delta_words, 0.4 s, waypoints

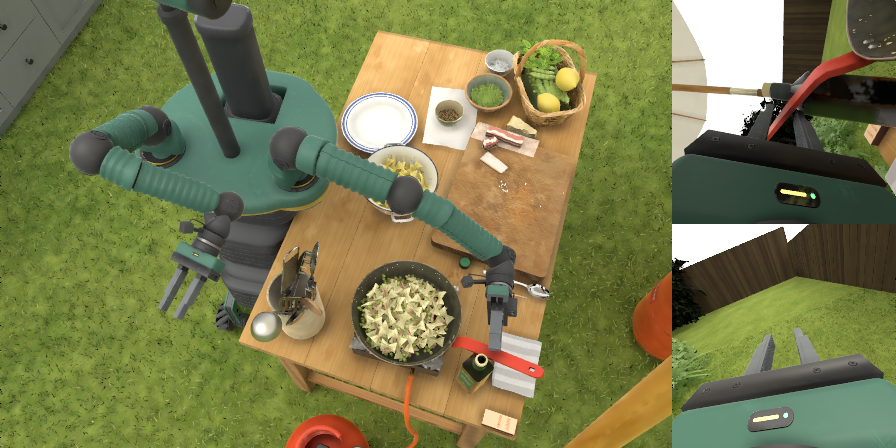R -474 1197 443, -47 21 -86, -86 11 50, 35. L 242 1353 376, -21 -18 -96, 14 97 -21, 36. Base. Camera 1572, -8 88 47, 100 9 0

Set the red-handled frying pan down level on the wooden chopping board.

L left 1 near 1 close 2 B500500500
